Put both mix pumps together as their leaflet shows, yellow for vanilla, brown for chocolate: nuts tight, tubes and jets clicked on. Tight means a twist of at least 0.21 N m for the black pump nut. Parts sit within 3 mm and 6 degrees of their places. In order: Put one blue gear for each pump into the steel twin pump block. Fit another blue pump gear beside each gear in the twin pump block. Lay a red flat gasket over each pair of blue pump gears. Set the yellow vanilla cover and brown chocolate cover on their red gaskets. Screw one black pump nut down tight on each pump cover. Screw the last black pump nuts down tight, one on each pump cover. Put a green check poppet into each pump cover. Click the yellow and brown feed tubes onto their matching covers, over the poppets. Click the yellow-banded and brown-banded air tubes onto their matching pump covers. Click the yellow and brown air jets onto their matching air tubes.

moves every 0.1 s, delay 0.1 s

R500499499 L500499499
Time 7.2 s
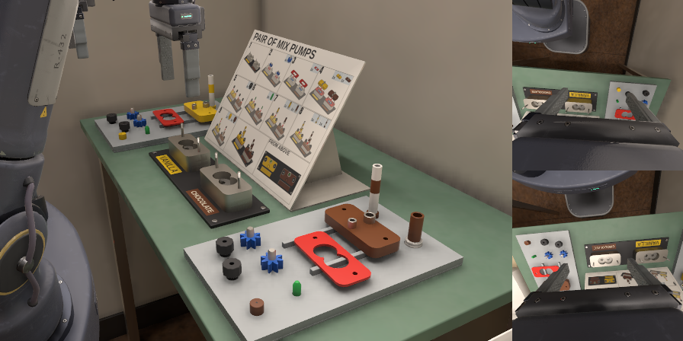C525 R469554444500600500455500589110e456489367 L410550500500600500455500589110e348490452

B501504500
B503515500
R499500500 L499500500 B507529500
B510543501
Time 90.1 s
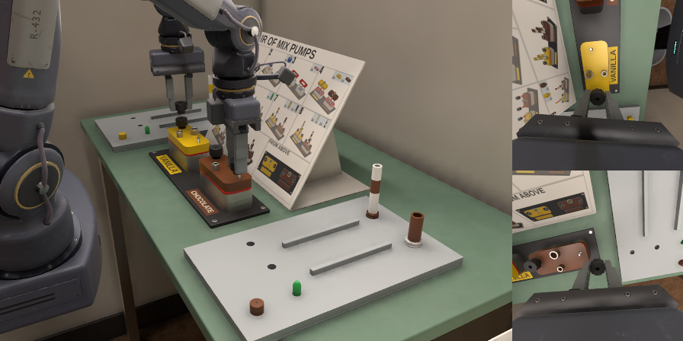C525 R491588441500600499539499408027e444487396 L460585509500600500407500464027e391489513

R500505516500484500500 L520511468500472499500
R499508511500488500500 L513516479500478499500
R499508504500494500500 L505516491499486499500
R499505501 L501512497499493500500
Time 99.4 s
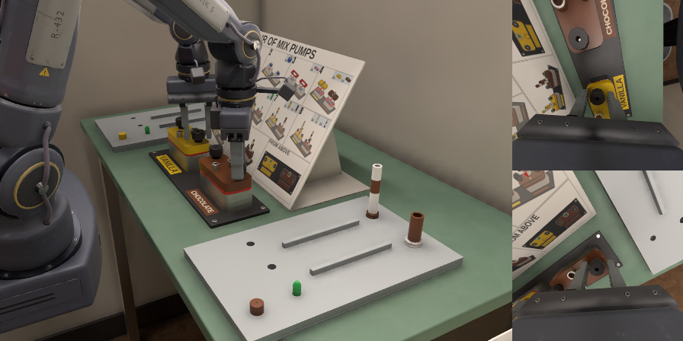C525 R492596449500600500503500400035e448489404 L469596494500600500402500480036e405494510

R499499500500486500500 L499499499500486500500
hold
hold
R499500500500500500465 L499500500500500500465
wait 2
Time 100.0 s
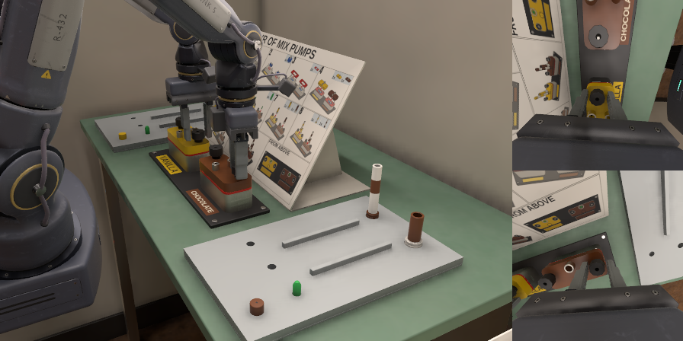C525 R492596449500600500523500403035e450489402 L469595493500600500408500461036e405493508

L499499500
hold
hold
L498499500500501500500
R500499499500511500500 L498499500500511500500
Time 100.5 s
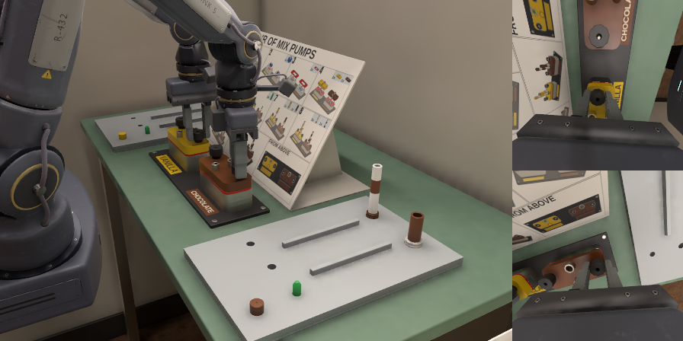C525 R492596449500600500524500403027e450489403 L469596493500600500408500460027e405493508

R500499499500527500500 L498499500500527500500
R500499499500541500500e493498510 L498499500500541500500
R500499499499551500500 L498499500500550500500
R500499498499556500500 L498499500500556500500
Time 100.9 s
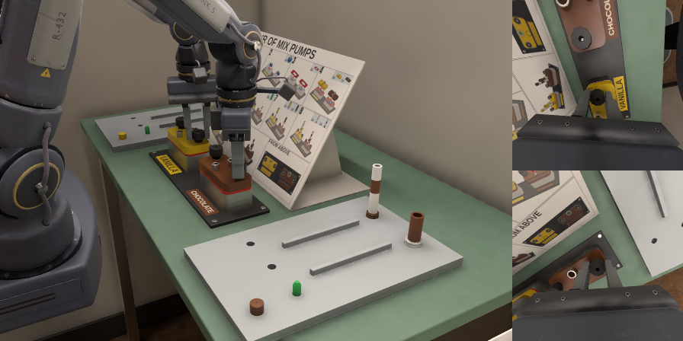C525 R492596449500600500490500400027e448489404 L469596493500600500400500493027e405494510

R500499498499557500500 L499499500500557500500
R499499498499558500500e489499515 L499499500500557500500
R499499498499557500500 L499499500500556500500
R499499498499557500500 L499499500500557500500e501508517
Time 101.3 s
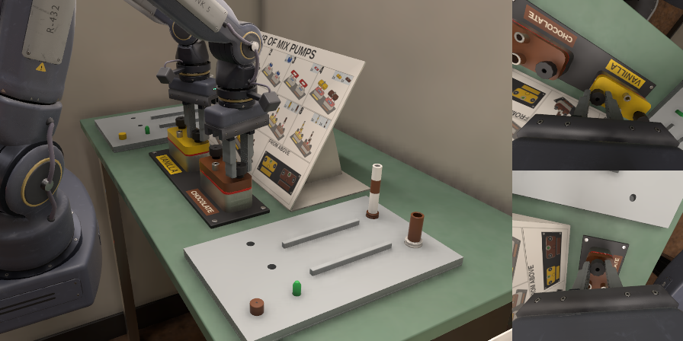C525 R492596449500600501421500439027e445488409 L469596494500600500427500568027e406496516

R499499498499557500500 L499499500500557500500
R499499498499557500500e488500520 L499499500500556500500
R499499498499558500500 L499499499500557500500
R499499498499558500500 L499499499500557500500
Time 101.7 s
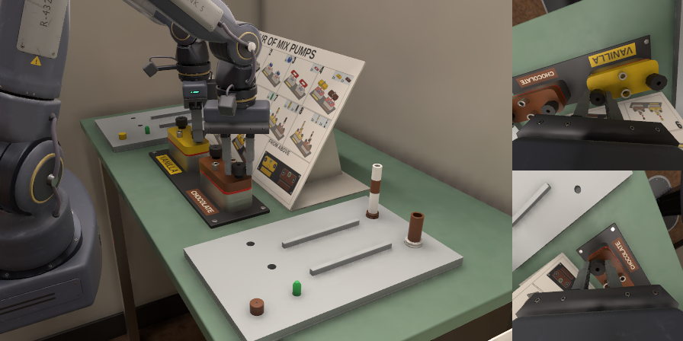C525 R492596449500600501401500516027e440488416 L469596494500600500500500600027e406499522

R499499498499556500500e486504524 L499499499500555500500
R498499498499557501500 L499499499500556500500
R498499498499556501500 L499499499500555500500e503512516
R498499498499557500500 L499499499500556500500
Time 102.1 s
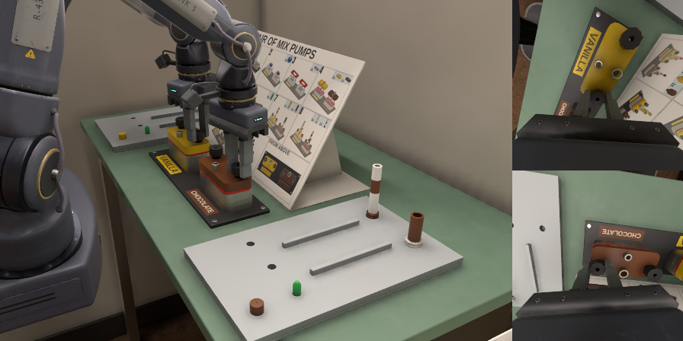C525 R492596449500600500445500584027e434489425 L469596494500600500574500568027e407503527

R498499498499557500500e485510529 L499499499500557500500
R498499498499557500500 L499499499500557500500
R498499498499556500500 L499499499500555500500
R498499499499557500500e487516529 L499499499500555500500
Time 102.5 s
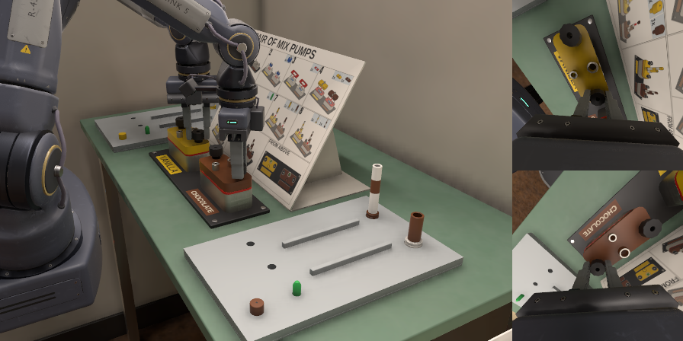C525 R492596449500600500524500597027e428492436 L469596494500600500600500492027e408507533

R498499499499557500500 L498499499500556501500
R498499499499553500500e489519528 L498499499500553501500
R498499499499547500500 L498499499500547500500
R498499499500532500500 L498499499500532500500
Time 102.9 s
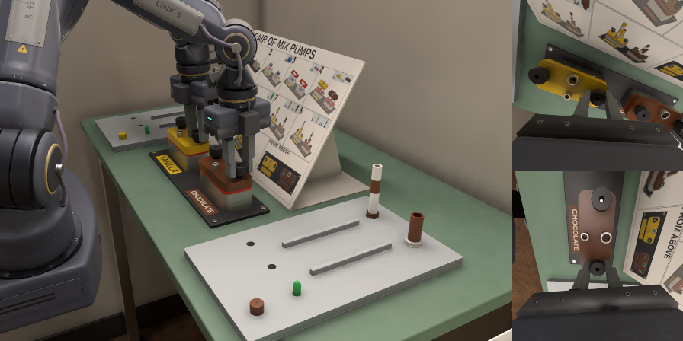C525 R492596449500600500587500550027e423499447 L469596494500600500564500423027e409513538

R499499499500515500500 L498499499500515501500
hold
hold
R499499499500499500515 L498499499500499500514
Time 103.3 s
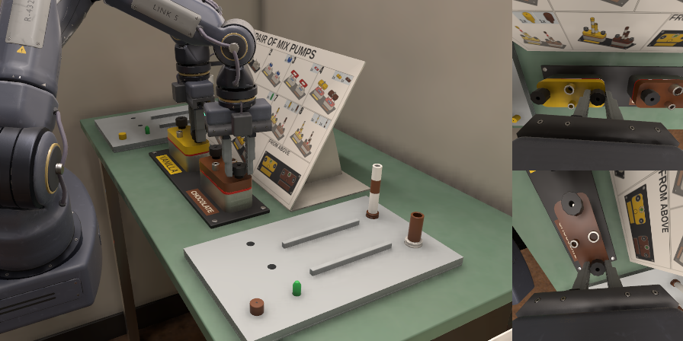C525 R492596449500600500597500523027e422502450 L469596494500600500539500408027e410515540

R499499499500499500508 L498499499500499500509
hold
hold
R499499499500496500500 L500499500500496500500e502503501
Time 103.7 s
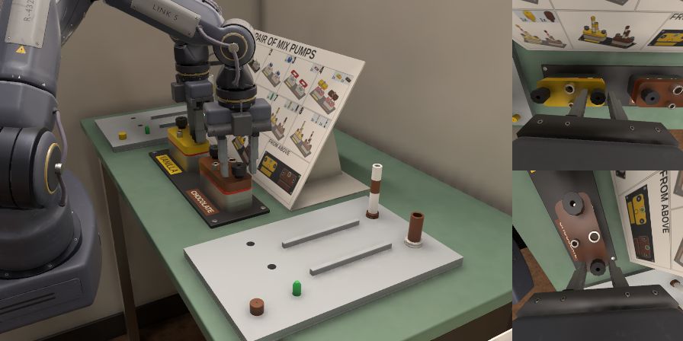C525 R492596449500600500597500523042e422501450 L469596494500600500539500408035e410514540

R499500499500482500500 L500499500500482500500
R499500499500466500500e507491488 L499500499500466500500
R500499499500454500500 L499499498500453500500
R500499499500447500500 L500499499500447500500
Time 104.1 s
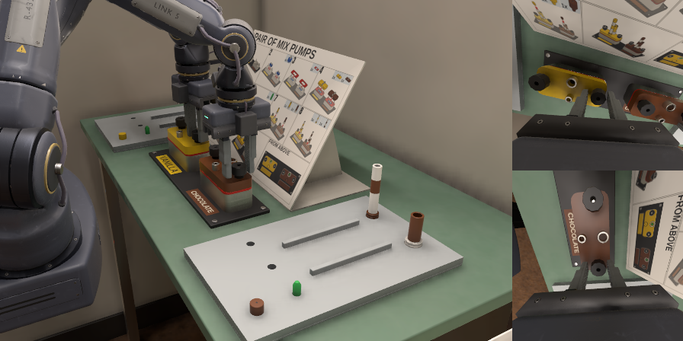C525 R492596449500600500584500555035e423499447 L469596494500600500568500426036e409513539

R500499499500445500500 L500499499500445500500
R499499499500444500500e514488475 L499499499500443500500
R499499500500445500500 L499499499500445500500
R499499500500444500500 L499500500500445500500e499492490
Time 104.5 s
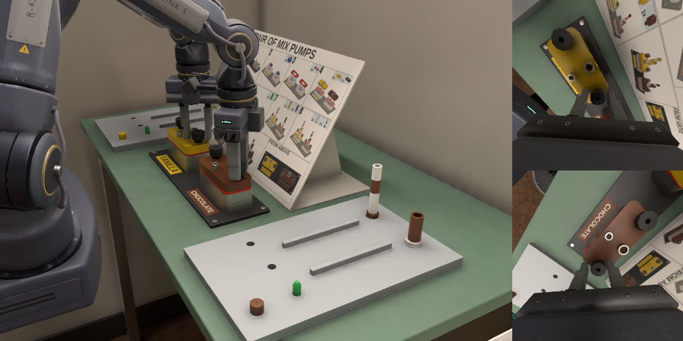C525 R492596449500600500518500598035e428493436 L469596493500600500600500499036e408507533

R500499499500444500500 L500499500500444500500
R500499499500444501500 L499499500500443500500
R499499499500445501500e514496480 L499499499500444500500
R499499500500445500500 L499500499500445500500
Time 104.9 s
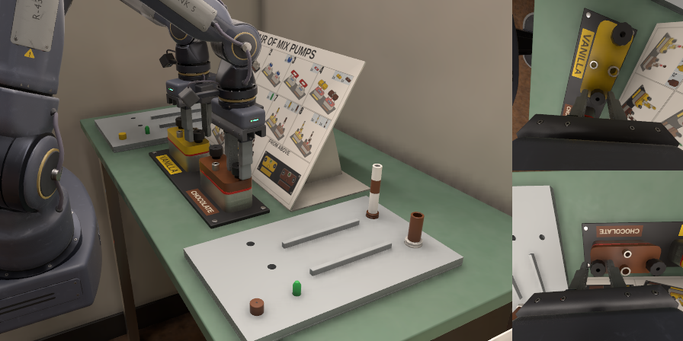C525 R492596449499600499440500580035e434489425 L469596494500600500569500573036e407503528

R499500500500444500500 L499499499500444500500
R499499499501444500500 L499499500500444500500
R499499499501445500500e512499483 L500499500500444500500
R499499499500444500500 L499499499500444500500
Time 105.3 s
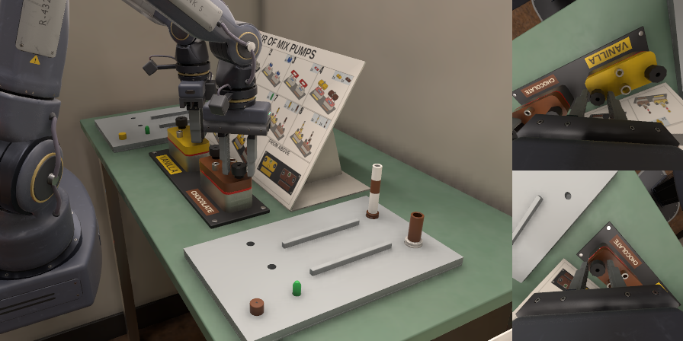C525 R492596449500600500401500511035e440488416 L469596494500600500494500600036e406499522

R499500500500444500500 L499499499500444500500
R500499500500443500500 L499500499500443500500e500495489
R499499500500444500500 L499499500500444500500
R499499500500445500500 L499499500500445500500
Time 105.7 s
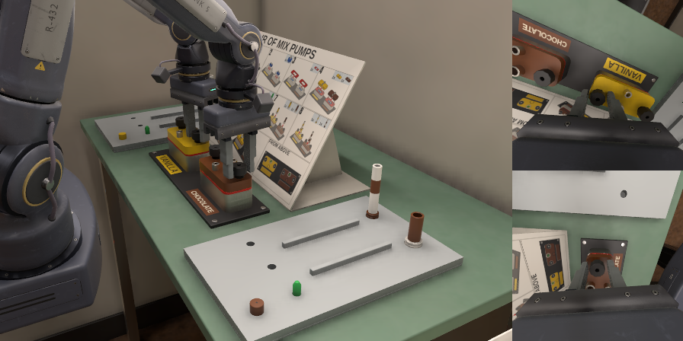C525 R492596449500600500425500434035e445488410 L469596493500600500423500564036e406496516

R499500499500444501500e509502490 L499499500500444500500
R499500499500446501500 L499500499500446500500
R499499500501451500500 L499500500500451500500
R499499500501460500500 L499499500500460500500
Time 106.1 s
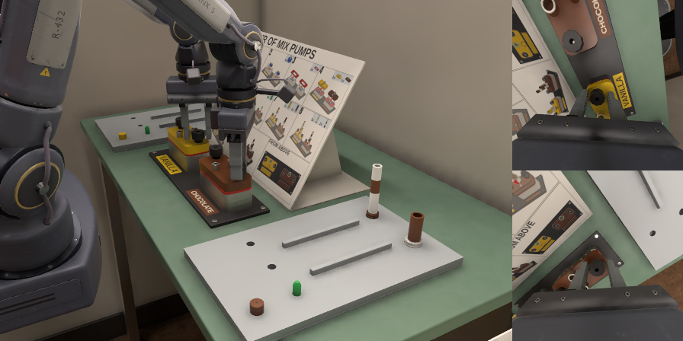C525 R492596449499600499495499400035e449489405 L469596493500600500401500488036e406494511

R499499499500478500500 L499499499500478500500
R499499500500492500500 L499499499501491500500
hold
R499500500
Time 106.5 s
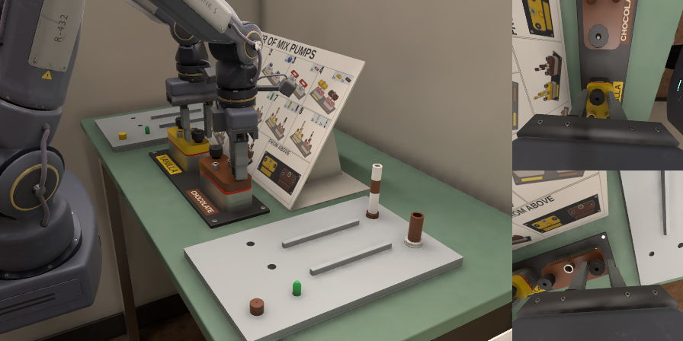C525 R492596449499600500523500403035e450490402 L469596493500600500408500460036e405493507

R499500500500500500465 L499500500500501499465
hold
hold
hold
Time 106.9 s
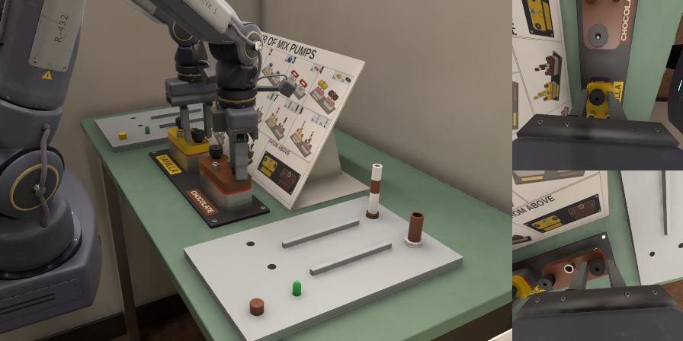C525 R492596449499600500523500403035e450490403 L469596493500600500408501461036e405493507

hold
hold
R500499499500504500500 L498499499500504501500
R500499499500518499500 L498499499500518501500
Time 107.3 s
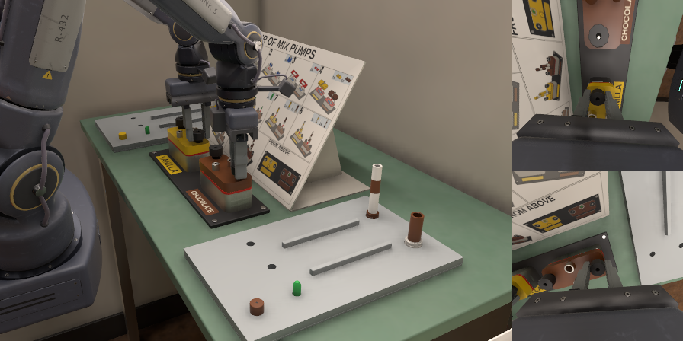C525 R492596449499600500523500403027e450490402 L469596494501600500408501461027e405493507

R500499499500534499500e493498509 L498499499500534500500
R500499499500547499500 L498499500500547500500
R500499499499554499500 L498499500500554501500
R500499498499557500500 L498499500500557501500e502507518
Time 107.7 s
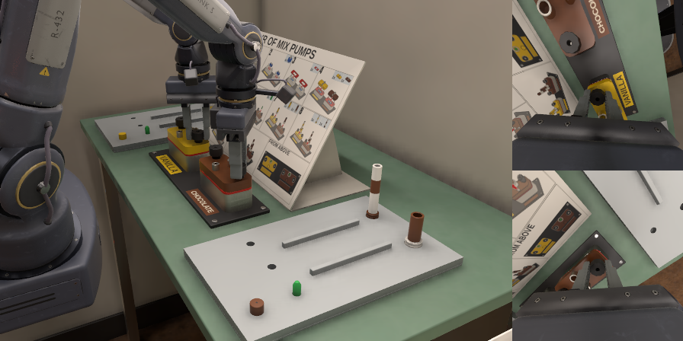C525 R492596449499600500471500404027e448489405 L469596494501600500401501513027e405494510

R500499498499557500500 L498499499500557501500
R499499498499557500500e489498516 L498499499500557501500
R499499498499557500500 L498499499500556501500
R499499498499558500500 L498499499500557501500
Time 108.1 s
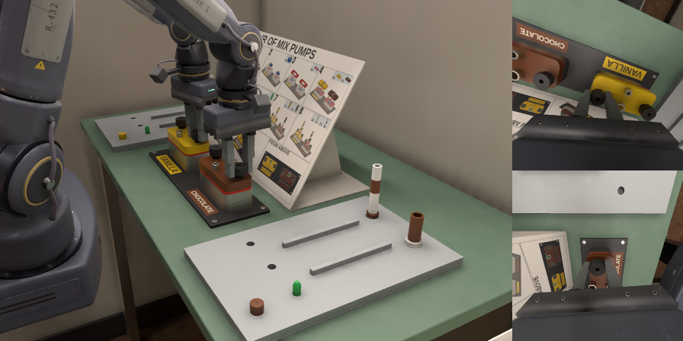C525 R492596449500600501410500456027e444488410 L469596494500600500442500582027e406496517

R499499498499557500500 L499499499500557501500
R499499498499557500500e487502522 L499499499500558501500
R499499498499557500500 L499499499500556500500
R499499498499557500500 L499499499500556500500
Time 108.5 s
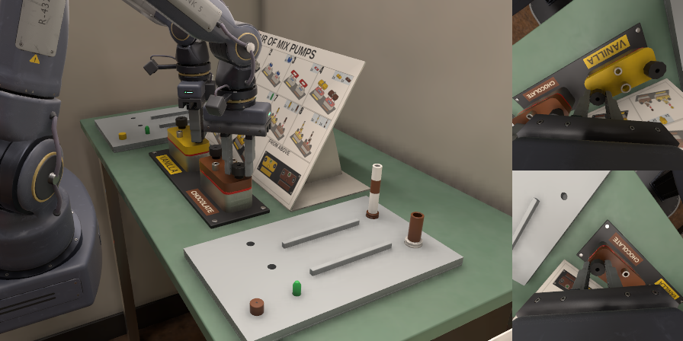C525 R492596449500600501407500536027e439488417 L469596494500600500521500598027e406499523

R498499498499557501500 L499499499500557500500e503511517
R498499498499556501500 L499499499500556500500
R498499498499557501500e485508528 L499499499500556500500
R498499498499556500500 L499499499500555500500
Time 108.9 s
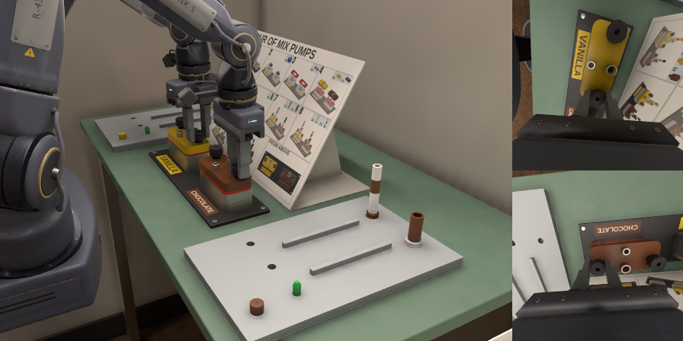C525 R492596449500600500463500593027e434489426 L469596494500600500586500551027e408504529

R498499498499556500500 L499499499500556500500
R498499498499556500500 L499499499500556500500
R498499498499556500500e486515530 L499499499500556500500
R498499499499556500500 L499499499500555500500
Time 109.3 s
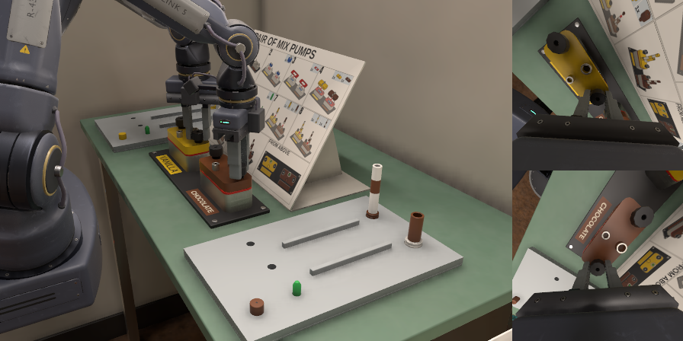C525 R492596449500600500544500590027e428493437 L469596494500600500596500471027e408508534

R498499499499554500500 L499499499500554500500e504516514
R498499499499549500500 L498499499500549500500
R498499499499539500500 L499499499500539500500
R498499499500524500500 L499499499500524500500
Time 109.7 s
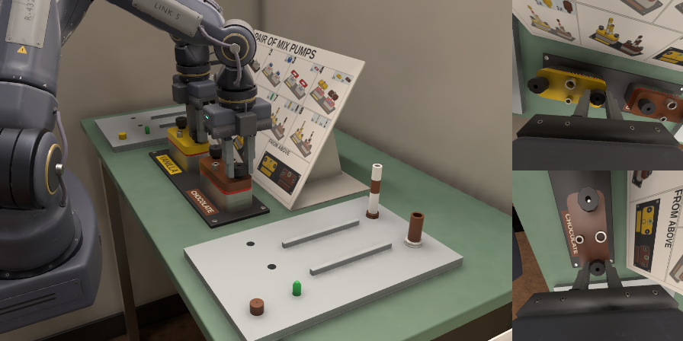C525 R492596449500600500593500536027e423500448 L469596494500600500551500414027e410514539

hold
hold
R499499499500500501515 L498499499500500500514
R499499499500500501508 L498499499500500500509
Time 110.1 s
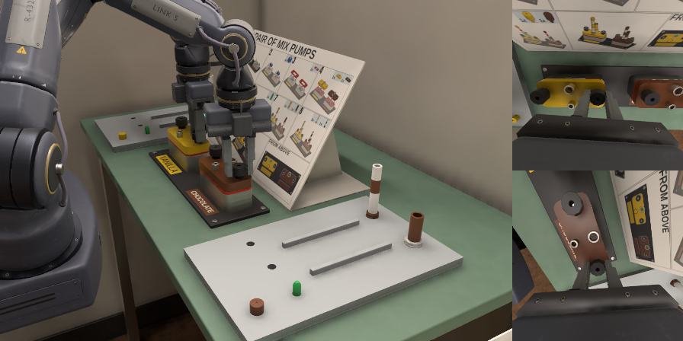C525 R492596449500600500597500523027e422502450 L469596494500600500539500408026e410515540

R499499499500499500500
hold
hold
hold
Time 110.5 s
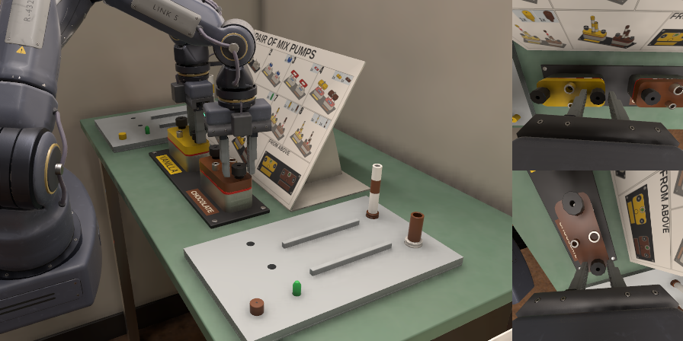C525 R492596449500600500597500523035e422501450 L469596493500600500539500408036e410515540

hold
R499500499500490500500 L500500500500489500500
R499499499500474500500e505493491 L500499500500473500500
R499499499500458500500 L500499499500459500500
